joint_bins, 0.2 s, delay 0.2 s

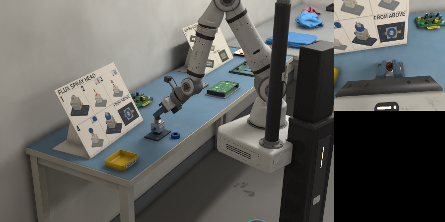R joints -50 23 144 -139 36 -12, 415 290 102, 69 22 -69, 31 -95 0, 18. Torso joints 486. Camera -1068 1532 918, 70 -61 -38, -66 -75 0

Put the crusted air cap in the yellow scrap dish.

118 125 123 136 123 119 0 128
